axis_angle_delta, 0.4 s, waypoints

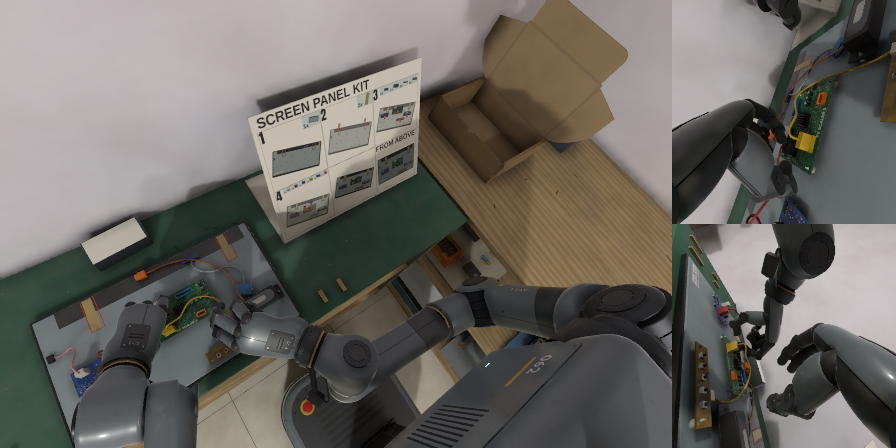R 408 188 112, 76 13 -63, 34 75 57, 42, tips 16 18 124, 26 76 124, 6 76 125, -13 41 66. L 484 329 42, 30 19 -94, -79 60 -13, 11, tips 17 -26 108, 26 -64 107, 6 -43 75, -13 -40 67. Base. Camera 280 196 733, 27 -38 -89, -54 -82 18

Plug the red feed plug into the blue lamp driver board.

right position: 0.1 0.1 -0.1; rotation: -1.00 0.01 0.05 0.6; gripper: 4.1; thumb: 0.0 -0.1 -0.1; index: 0.0 -0.1 0.1; middle: 0.0 0.0 0.0; ring: 0.0 0.0 0.0
left position: -0.1 0.1 -1.3; rotation: 0.55 0.83 0.00 1.0; gripper: 1.4; thumb: 0.0 0.0 0.0; index: 0.0 -0.7 0.6; middle: 0.0 -0.1 -0.1; ring: 0.0 -0.1 -0.1
base: 0.0 0.0 0.0
